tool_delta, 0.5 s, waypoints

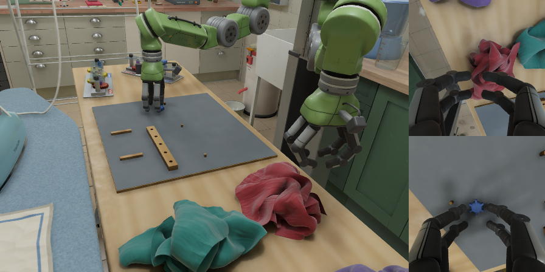R -147 425 945, 1 100 0, -5 0 -100, 36, tips 18 -26 147, 18 26 147, -18 26 147, -18 -26 147. L 230 330 493, 0 100 0, -100 0 -9, 17, tips 18 16 131, 18 -16 131, -18 -16 130, -18 16 130. Base. Camera 454, 2 49 87, 100 -4 0

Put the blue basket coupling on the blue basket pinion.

R500500500500500500479t500511500i500489500m500491500r500509500 L500500500500500500501t500500500i500500500m500500500r500500500 B500500500
